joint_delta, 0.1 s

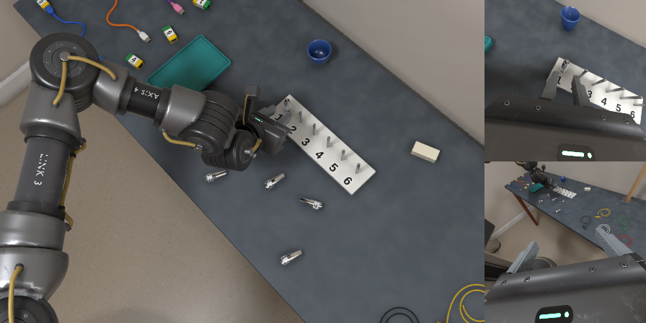R joints 82 34 -52 108 -65 20 -102, 498 -35 323, -4 86 -50, 100 8 5, 110. L joints 66 94 -89 112 -51 -52 -22, 382 711 57, 38 62 -69, 86 -51 1, 27. Torso joints 660. Camera 444 253 1038, -13 34 -93, 99 5 -12

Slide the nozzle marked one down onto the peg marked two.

R499500500501500499500500 L542544496557506547494500 T501
